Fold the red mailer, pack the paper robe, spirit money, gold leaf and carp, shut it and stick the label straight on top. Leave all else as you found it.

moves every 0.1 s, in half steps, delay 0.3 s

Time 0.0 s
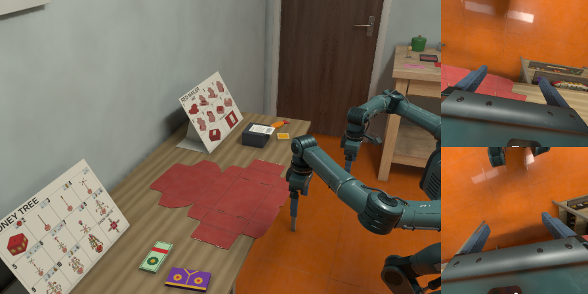C529 R616704579500600499455499411110e667660634 L555695514500600501455501411110e590651447

hold
R500496500 L500496500
R500488500e500488500 L500488500e500488500
R500474500e500474500 L500474500e500474500
R500464500e500464500 L500462500e500464500
R500454500e500458500 L500454500e500458500
R500448500e500454500 L500450500e501454503
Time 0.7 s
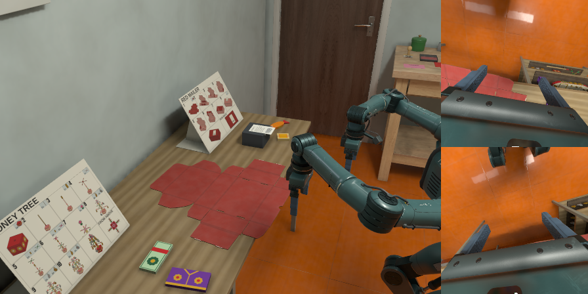C529 R616701579500600499455499411110e667657634 L555692514500600501455501411110e590648447

R500454500e500456500 L500454500e501458503
R500464500e500462500 L500464500e500464500
R500464500e500464500 L500464500e500464500
R500464500e500464500 L500464500e500464500
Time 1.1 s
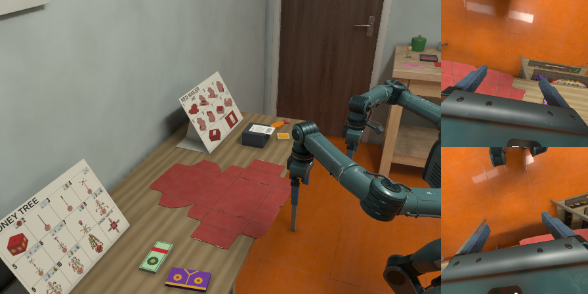C529 R616690579500600499455499411110e667647633 L555681514500600501455501411110e590639448

R500466500e500464500 L500464500e500464500
R500464500e500464500 L500464500e500462500
R500464500e500464500 L500464500e500462500
R500464500e500464500 L500464500e500464500
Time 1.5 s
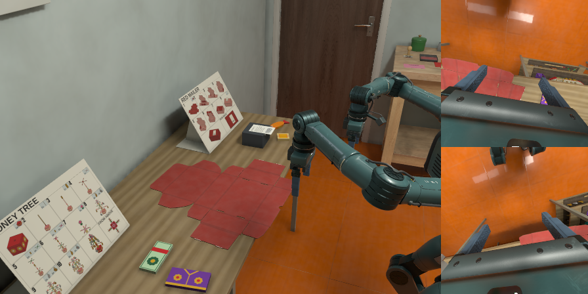C529 R616682579500600499455499411110e667639633 L555673514500600501455501411110e590631448

R500466500e500466500 L500466500e500466500
R500466500e500466500 L500466500e500466500
R500466500e500466500 L500466500e500466500
R500466500e500466500 L500466500e500466500
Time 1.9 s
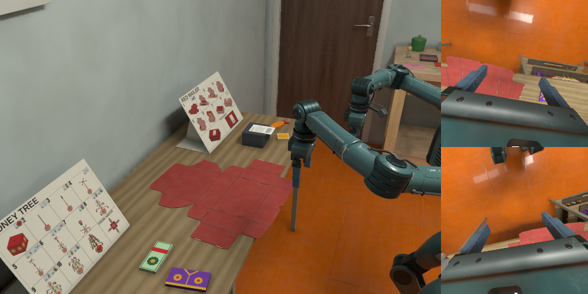C529 R616674579500600499455499411110e667631633 L555665514500600501455501411110e590623448

R500466500e500466500 L500466500e500466500
R500466500e500466500 L500466500e500466500
R500472500e500468500 L500472500e498468499
R500484500e499476502 L500484500e498476499
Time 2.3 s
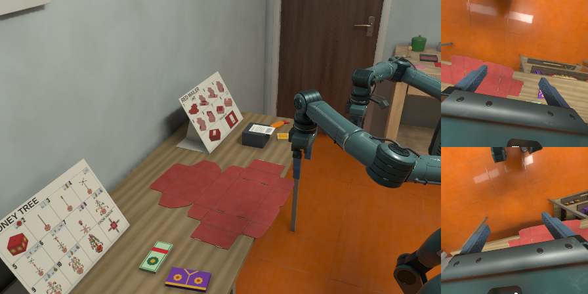C529 R616666579500600499455499411110e667624633 L555658514500600501455501411110e590615448

hold
hold
hold
hold
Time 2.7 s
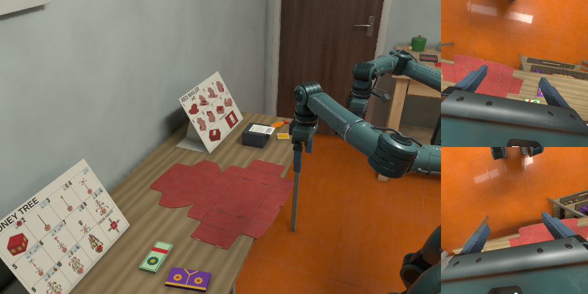C529 R616663579500600499455499411110e667619634 L555654514500600501455501411110e590610447

hold
B503501500
B512503502
B525505505
L495504501 B538508507
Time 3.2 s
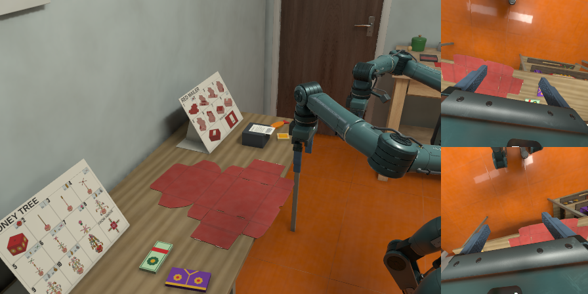C529 R616662579500600499455499411110e666619634 L555654514500600501455501411110e589610447

B548511508
B554513509
B557513510
B556513510
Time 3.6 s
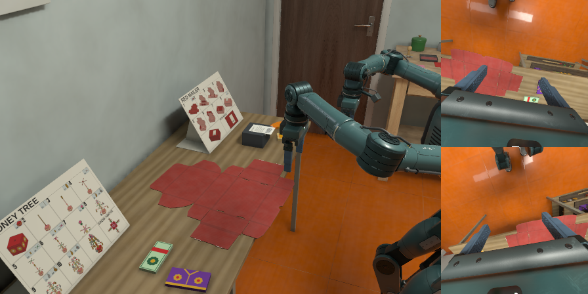C529 R602662581499600499457499410110e649619637 L543653515500600501456501410110e575610449

B552512509
B544510507
B533508506
B520505504
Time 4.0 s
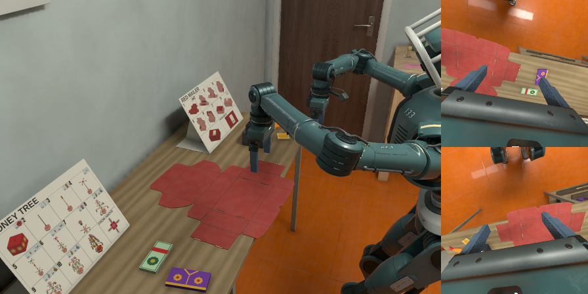C529 R575663584500600499459499409110e621619641 L517654516500600501459501409110e553610451

hold
hold
hold
hold
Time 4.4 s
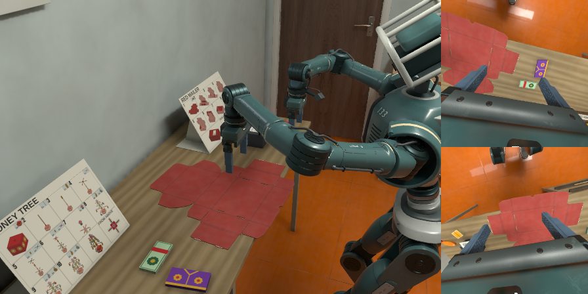C529 R561663585500600499461499408110e609619643 L504654516501600501461501408110e543610452

hold
hold
hold
hold
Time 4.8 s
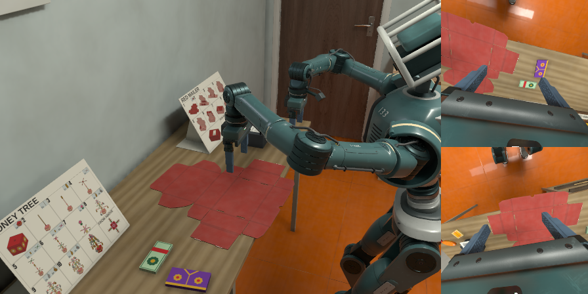C529 R562663585500600499461499408110e610619643 L505654516500600501461501408110e544610452

R499500497498502499500
R502502489494504499500
R505504480488506497500
R510502471482510494500e502506504
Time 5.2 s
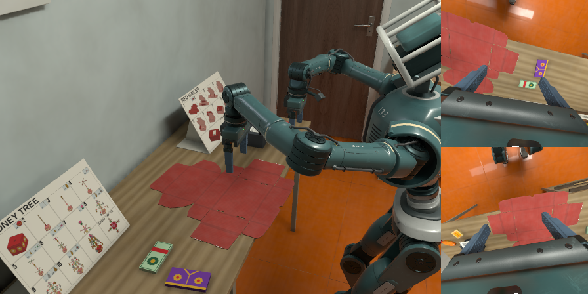C529 R562662585500600499460499408110e609619643 L505654516500600501461501408110e544610452

R512502460476516493500e504506505
R512500452471520490500e504508505
R515494444464524486500e504512505
R514486436459528483500e507518509
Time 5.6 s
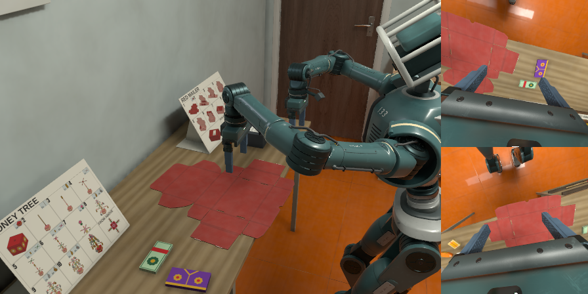C529 R564663578503599486453489413110e610620643 L505654516500600501461501408110e544610452

R514478432455534478500e508518510
R515468427450538471500e510518511
R510454427447542464500e510522511
R503440428445548456500e510526511
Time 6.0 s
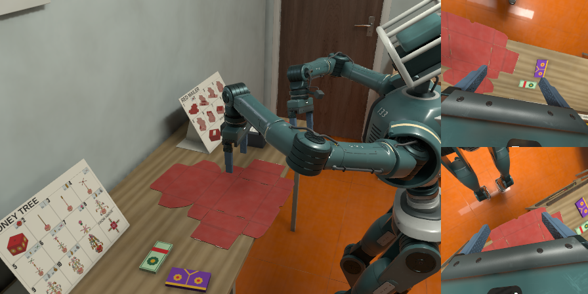C529 R567660564509589455432472432110e611623645 L505654516500600501461501408110e544610452

R495428434442550449500e509524508
R483418446439552441500e511526509
R470406459436554432500e513528513
R455402478433554424500e516528512
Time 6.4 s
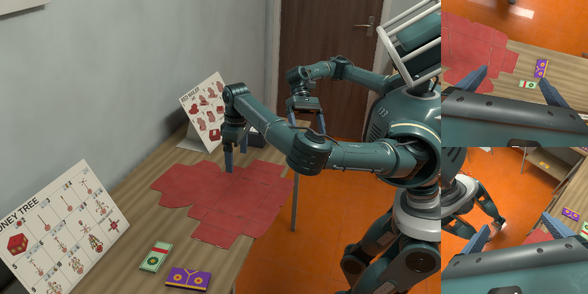C529 R567647549511559420406479472110e613628646 L505654516500600501461501408110e544610452

R438404498432552414500e514534508
R422412522430550406500e517532510
R410426542429548400500
R402446561426546394500
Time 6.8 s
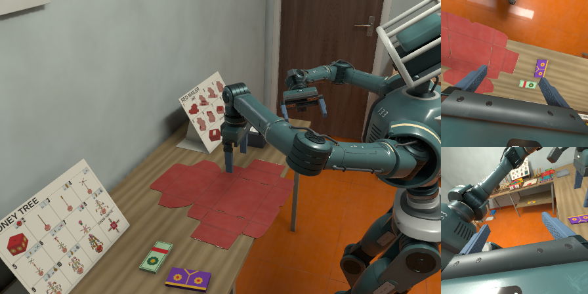C529 R558626544493511401406533510110e616634648 L505654516500600501461501408110e544610452

R399468577422540392500
R404494585420536388500
R413518585416530386500
R425544584413526384500
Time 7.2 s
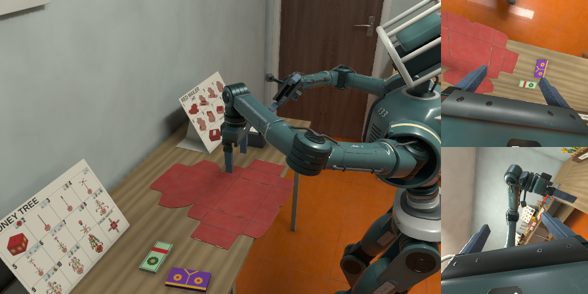C529 R537614557454477414463593495110e620640650 L505654516500600501461501408110e544610452

R437568579413526384500
R453590572416530386500
R472608563423532390500
R492620553433532398500
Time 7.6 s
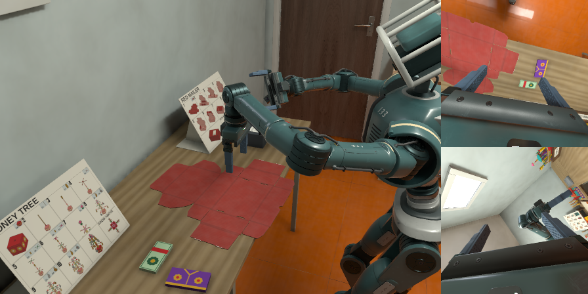C529 R520623575420488441536568436110e623644652 L505654516500600501461501408110e544610452

R510620546443534404500e505520499
R530618536453534407500e504518498
R548610526461532412500e503508499
R560600521468530416500e501506498
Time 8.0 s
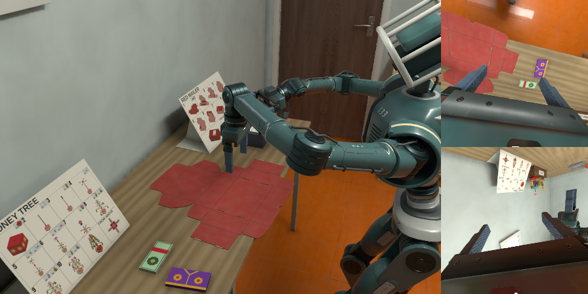C529 R518648587414531459540489409110e625648652 L505654516500600501461501408110e544610452

R567588521478528422500e501508498
R567576523491524432500e498502499
R563562530502520441500e497502498
R554548539511514451500e492496498
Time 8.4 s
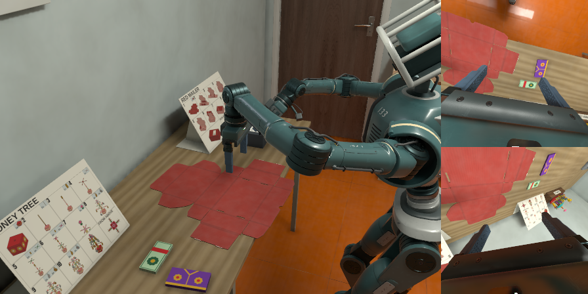C529 R531671592438570464498453412110e626650652 L505654516500600501461501408110e544610452

R546540543517508459500e490496497
R542530548520506466500e490496497
R538522546521504468500e490496497
R534516545521502473500e490500494
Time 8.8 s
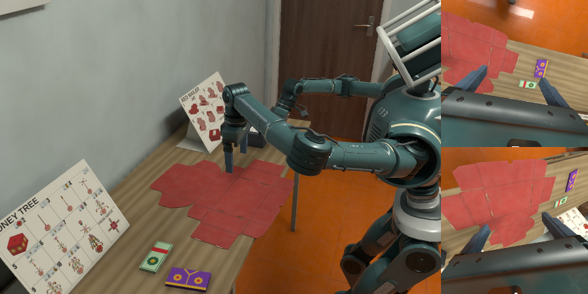C529 R543682600466591475470464412110e625650652 L505654516500600501461501408110e544610452

R531510542519500476500e491498495
R528506535517502480500e492494498
R524504530514502480500e492496498
R521502524512500484500e493500496
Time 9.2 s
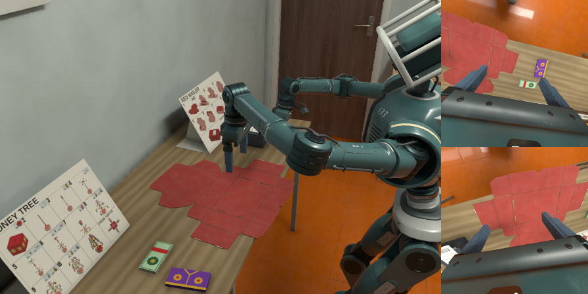C529 R551686610486598489463485408110e624649651 L505654516500600501461501408110e544610452

R515500518509500489500
R511500513507500492500
R507500509503500495500
hold
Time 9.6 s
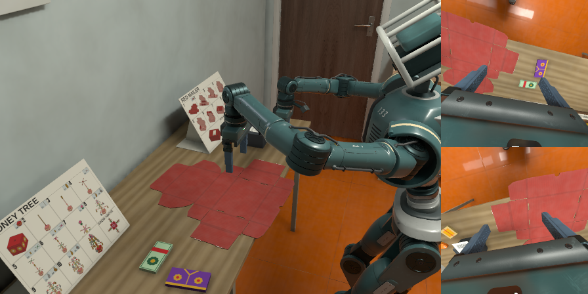C529 R556687615498600498461497408110e622649650 L505654516500600501461501408110e544610452

hold
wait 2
L501502505503500499500
L504506514507498500500
L506510522511496497500
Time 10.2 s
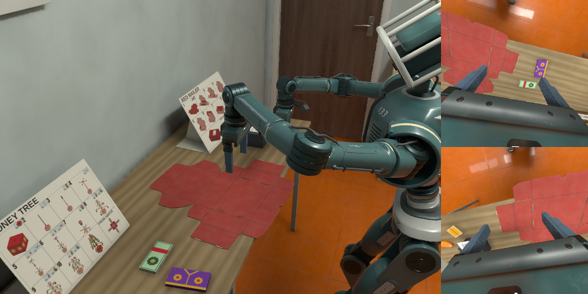C529 R557687617500600500461500408110e622648650 L505654516500600501461501408110e544610452

L509512528514494496500
L511512537517492494500
L515512546523492493500e498508499
L518512552526490492500e499510497
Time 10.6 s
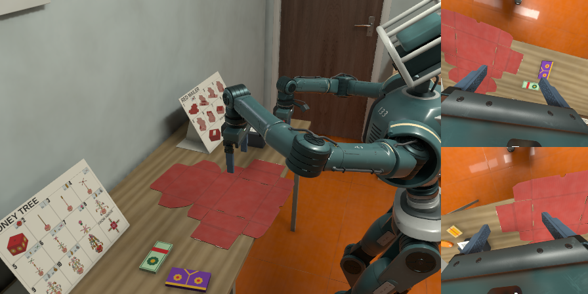C529 R557687617500600500461500408110e622648650 L507656521502600508463509407110e543612452

L519510558529486489500e498514496
L523508564533482487500e498516496
L527504569535480484500e498518496
L529498573538478478500e498526492
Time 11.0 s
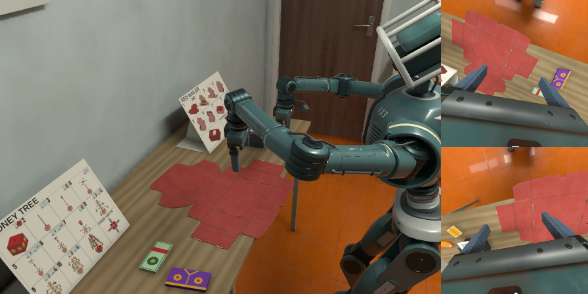C529 R557687617500600500461500408110e622648650 L510658532507596528472529408110e543614451

L528490575541474473500e497526494
L528484575543472470500e498524496
L526476574544468465500
L522468569544466461500
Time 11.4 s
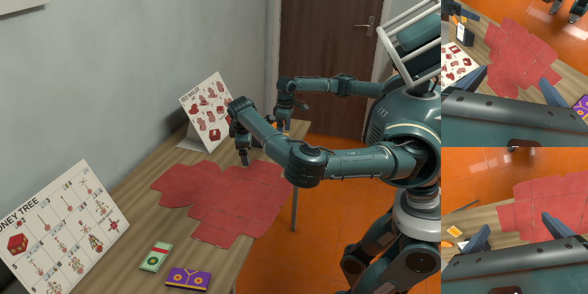C529 R557686617500600500461499408110e622648650 L517657548515582555495556417110e542619450

L516458563545464455500
L509454556544460449500
L499452548542458444500e503526488
Re500498500 L487450539544456440500e502526489
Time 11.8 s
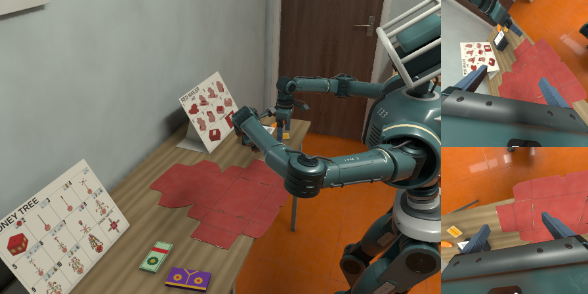C529 R557687617500600500461499408110e622649650 L522650563517554582535575444110e542626449

R502502501 L474454524545456436500e504530489
L462462513542454429500e505534491
L452468499540454428500e506534490
L445482486540452428500
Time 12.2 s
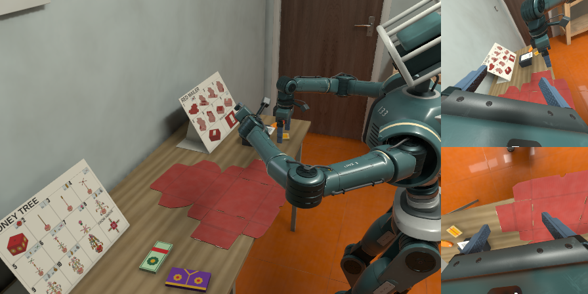C529 R557687617500600500461500408110e622649650 L519640572503518598580559486110e543632447

L437498472539450426500
L434512461538450423500
L434534450537448422500
L436550439534446423500
